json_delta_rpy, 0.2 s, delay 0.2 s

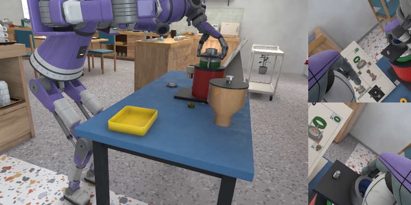R 671 95 936, 0 0 -100, 100 7 0, 86, tips 15 -4 124, 21 97 125, 4 96 125, -12 91 121. L 541 276 1063, 0 0 -100, -99 15 0, 29, tips 15 -17 124, 15 -76 125, 7 -44 74, -10 -40 66. Base. Camera 844 -873 1057, -38 86 -34, 91 42 4

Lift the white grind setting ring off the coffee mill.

{"right": {"position": {"x": 0.1, "y": 0.3, "z": 0.3}, "grip": 0.71, "index": {"index_x": -0.5, "index_y": -2.1, "index_z": -0.6}, "middle": {"middle_x": 0.0, "middle_y": -2.3, "middle_z": -0.1}, "ring": {"ring_x": 0.0, "ring_y": -1.3, "ring_z": 0.0}}}
